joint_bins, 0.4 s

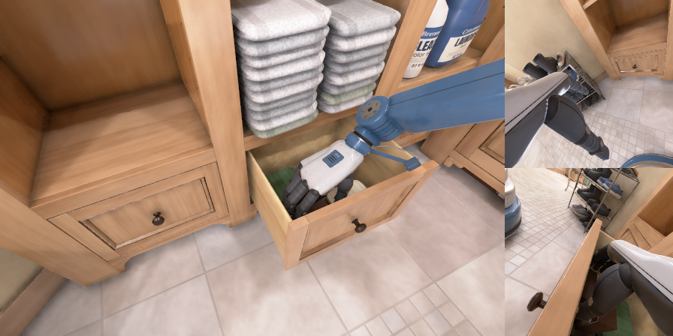R joints -5 43 -15 48 119 -53 -109, 414 -585 133, 2 16 -99, 71 69 13, 110, tips 21 0 177, 30 132 178, 6 132 178, -18 132 173, -39 134 152. L joints -10 -6 -48 134 -37 -99 28, 412 -67 566, 0 0 -100, -100 0 0, 136, tips 21 15 175, 30 -148 177, 6 -149 178, -18 -150 173, -40 -147 146. Torso joints 239. Camera 429 -221 709, 27 -59 -76, -93 -37 -5

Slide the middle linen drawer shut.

95 156 135 187 135 146 161 207 128 128 128 128 128 128 128 128 128 128 128 128 128 128 128 128 128 128 128 128 128 128 255 128 128 128 128 128 128 128 128 128 128 128 128 128 128 128 128
